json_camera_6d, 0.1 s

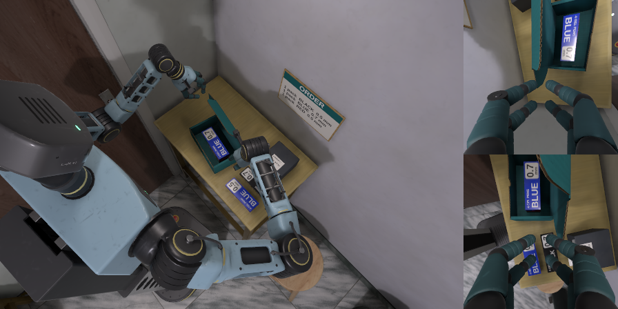R 38 16 1043, -14 15 98, 86 -47 19, 14, tips 19 -15 131, 19 15 131, -19 15 131, -19 -15 131. L -128 -244 1070, 40 24 88, -78 60 19, 11, tips 19 14 131, 19 -13 130, -19 -13 130, -19 15 131. Base. Camera 1161, 0 -39 -92
{"right": {"position": [0.038, 0.016, 1.043], "rotation": [-0.489, -0.870, 0.061, 0.861, -0.471, 0.191], "gripper": 0.014, "thumb": [0.019, -0.015, 0.131], "index": [0.019, 0.015, 0.131], "middle": [-0.019, 0.015, 0.131], "ring": [-0.019, -0.015, 0.131]}, "left": {"position": [-0.128, -0.244, 1.070], "rotation": [0.487, 0.762, -0.428, -0.777, 0.601, 0.187], "gripper": 0.011, "thumb": [0.019, 0.014, 0.131], "index": [0.019, -0.013, 0.130], "middle": [-0.019, -0.013, 0.130], "ring": [-0.019, 0.015, 0.131]}, "base": [0.000, 0.000, 0.000]}

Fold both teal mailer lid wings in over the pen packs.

{"right": {"position": [0.074, 0.010, 1.053], "rotation": [-0.497, -0.857, 0.137, 0.861, -0.468, 0.197], "gripper": 0.014, "thumb": [0.019, -0.015, 0.131], "index": [0.019, 0.015, 0.131], "middle": [-0.019, 0.014, 0.132], "ring": [-0.019, -0.015, 0.131]}, "left": {"position": [-0.121, -0.270, 1.121], "rotation": [0.489, 0.731, -0.476, -0.833, 0.554, -0.005], "gripper": 0.014, "thumb": [0.019, 0.014, 0.131], "index": [0.019, -0.015, 0.131], "middle": [-0.019, -0.014, 0.130], "ring": [-0.019, 0.015, 0.131]}, "base": [0.000, 0.000, 0.000]}
